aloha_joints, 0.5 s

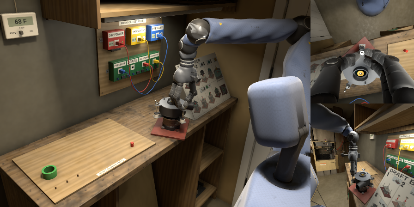R joints 162 44 -131 119 -83 47 77, 558 -311 163, 0 0 -100, 30 96 0, 9, tips 0 -17 177, 15 15 178, -15 15 178. Torso joints 359. Base. Camera -30 583 654, 58 -70 -42, -76 -65 4
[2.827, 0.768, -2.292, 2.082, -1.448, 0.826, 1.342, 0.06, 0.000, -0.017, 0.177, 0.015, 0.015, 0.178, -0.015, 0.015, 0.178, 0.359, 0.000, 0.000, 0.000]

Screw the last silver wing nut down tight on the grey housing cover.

[2.819, 0.775, -2.277, 2.081, -1.465, 0.825, 1.521, 0.00, 0.000, -0.014, 0.176, 0.015, 0.009, 0.177, -0.015, 0.015, 0.178, 0.359, 0.000, 0.000, 0.000]
